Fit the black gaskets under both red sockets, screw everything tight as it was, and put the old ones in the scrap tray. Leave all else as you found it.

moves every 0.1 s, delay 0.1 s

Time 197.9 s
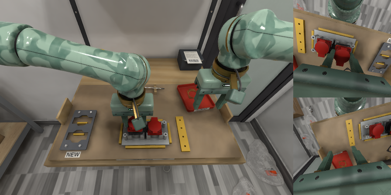C549 R544583314500600500400500498059e611532289 L488599306500600497400500498044e418527305 E500550

L499506500
L499506500
L499507499
L499510499500500501500
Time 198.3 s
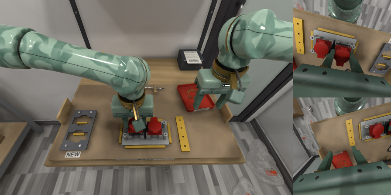C549 R544583314500600500400500498059e611532289 L488601306500600497400500498044e418528306 E500550

L500511499
L500511499
L500510500
L500511500
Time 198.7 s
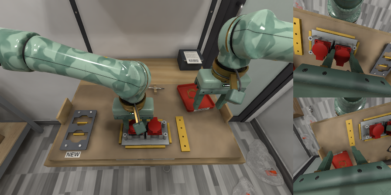C549 R544583314500600500400500498059e611532289 L488604306499600498400499498044e419530306 E500550

L500512500
L499514499
L499517499
L499519499499499500500
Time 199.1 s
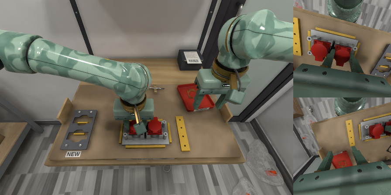C549 R544583314500600500400500498059e611532290 L488605307499600498400499498044e419531307 E500550

L499518499499496500500
L499516499499494500500
hold
hold
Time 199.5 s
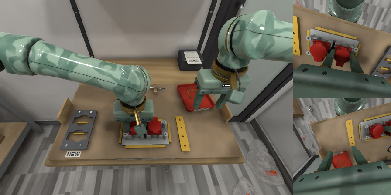C549 R544583314500600500400500498059e611532289 L488607307500600499400500494044e419531307 E500550

L499514499499504501500
L499514499499510501500
L499513499499510501500
hold
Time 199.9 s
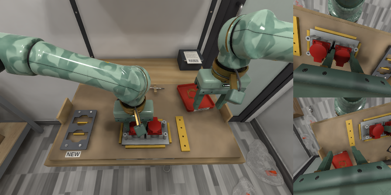C549 R544583314500600500400500498059e611532289 L488607307500600498400500499045e419532307 E500550

L499512499499499500500
L499512499499494500500e498511500
Re501505500 L499512499499493500500
hold
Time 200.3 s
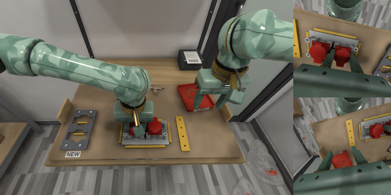C549 R544583314500600500400500498059e611532289 L488607307500600498400500499044e419533307 E500550

hold
hold
L499508499499498501500
L499504499499499501500
L499501499
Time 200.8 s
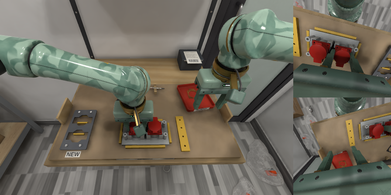C549 R544583314500600500400500498059e611533289 L488607306500600498400500497044e418533306 E500550

L499498499499500501511
L499497499
hold
hold
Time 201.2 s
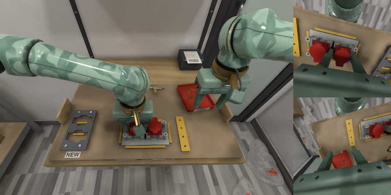C549 R544583314500600500400500498059e611533289 L488607306500600498400500497055e418532306 E500550

L500498500
L500489500
R498500499 L500479499
R489500498 L500475499
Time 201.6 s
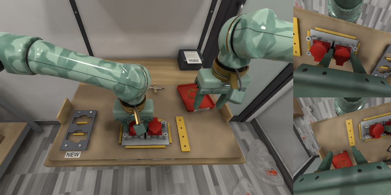C550 R543583314500600500400500498059e611533289 L488603306499600497400499497055e418529306 E500550

R478500496 L500476499500500498490
R465502495 L499484500500500491500
R456504494 L498493500501500481481
R452509494 L498496500501500469500
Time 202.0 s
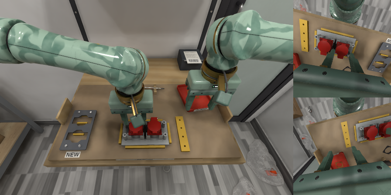C549 R532584312500600500400500498059e600531297 L488595306508600498400508497031e409528303 E500550

R453514493 L498494499501500460483
R455518493 L498492499501500456500
R458519493e462516516 L497491499502500458491
R466517494e470516511 L497492500502500466500
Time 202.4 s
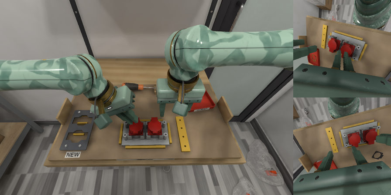C549 R515589310501600500400501498059e587532304 L488593306554584499416554498009e387544290 E500550

R476512496 L498493501502500475500
R488506498 L499496501501499486500
R496502499500500501500
hold
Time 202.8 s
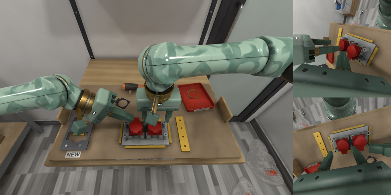C549 R504594308501600500400501498059e576537308 L486590307581558502442581499000e376555275 E500550

R501500500
R500502500500500500496 L501502499
R500509500 L505510500
R500517499 L510519500
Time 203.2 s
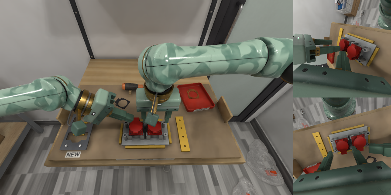C549 R504595308500600500400500498055e577538308 L486590306582558502442582499000e376555275 E500550

R500520499 L511521500
R499519499 L508518500
R499517500 L504514500
R500516499 L502512500
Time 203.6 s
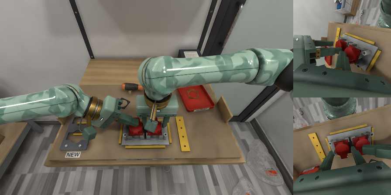C550 R504602308500600500400500498055e576543307 L490598307582558502442582499000e379560277 E500550

R500510499 L501510500
L500511499500500500500
L500512499
R501500501500500501460
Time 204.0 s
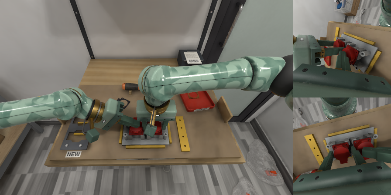C549 R504607308500600500400500498055e576546308 L491601307583556502444583499000e379562277 E500550

R501499501500500500460
R500499501500500500460
hold
hold
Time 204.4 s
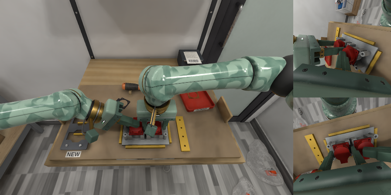C549 R504607308500600500400500498055e576546308 L491601307583555502445583499000e379562276 E500550

hold
R500500501500500500490
R500500501500500500490
R500500501500500500490
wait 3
R500495501
R500491501
R500486501
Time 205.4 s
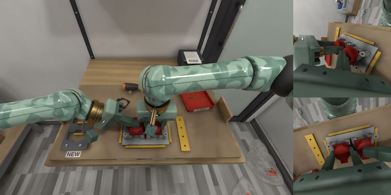C549 R504607308500600500400500498044e576546307 L491600307583555502445583499000e379562276 E500550

R500481500
R499480500e501490501
R500474500e501490501
R500473501e501486501
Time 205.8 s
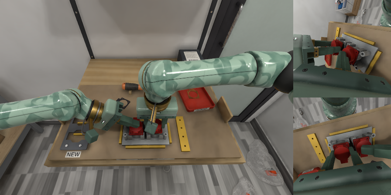C549 R504601308500600500400500498044e576542308 L491600307583555502445583499000e379562276 E500550

R501480501e500486501
R500498501e500493501
Re500498500
hold
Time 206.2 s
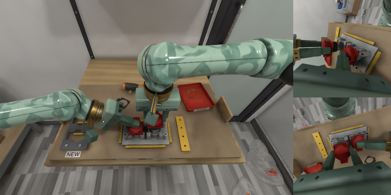C549 R504595308500600500400500498044e576538308 L491600307583555502445583499000e379562276 E500550

hold
R501501500
hold
R501500501
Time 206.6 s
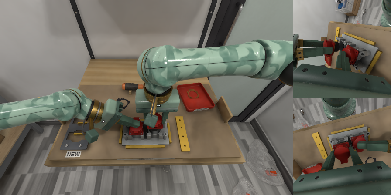C549 R504596308500600500400500498044e576539308 L491600307583555502445583499000e379562276 E500550

hold
R501501501
R501501501
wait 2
R500489501500500503500 L498505499
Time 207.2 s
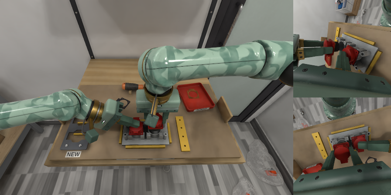C549 R504596308500600500400500498044e577539308 L491600307583555502445583499000e379562276 E500550

R498480502500500508500 L495497499
R494480505499500521500 L492486500
R490486508499500535500 L490474501500500500512
R490489511499500544500 L492469504500500494500
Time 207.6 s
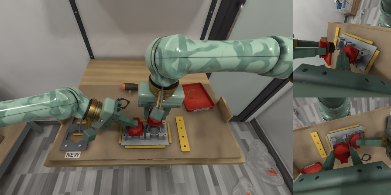C550 R503590309486599499401486498044e583540306 L489598307582557502443582499000e378560275 E500550

R491489513500500547500e549568455 L494469508500501487522
R491487513500500548500 L497474514500501479500
R492486513500500549500 L499478518500501473517
R494485513500501548500 L500481519500500472500
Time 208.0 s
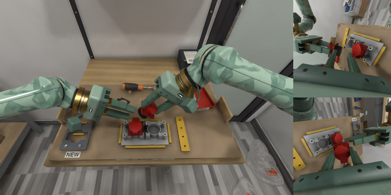C549 R499585314428570497430428499044e603565289 L486585310591542501458591499034e374559271 E500550

R497485514500501545500 L500483518501499474509e513541487
R499487512500501538500 L499486515501499479500e516539488
R500491509499501529500 L499490511500499485500e516533490
R500495504499501516500 L499495505500499491500
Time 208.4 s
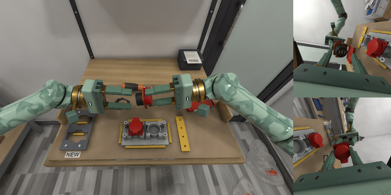C549 R497579319401514497486401499044e603587272 L485578318600508501492600500060e379575266 E500550

L500499501
hold
hold
hold
hold
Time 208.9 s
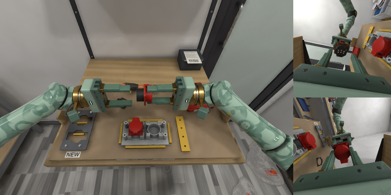C549 R498578321400501498499400500044e599592268 L485577319600500502500600500060e382580264 E500550

R499500499
hold
hold
hold
L509498500
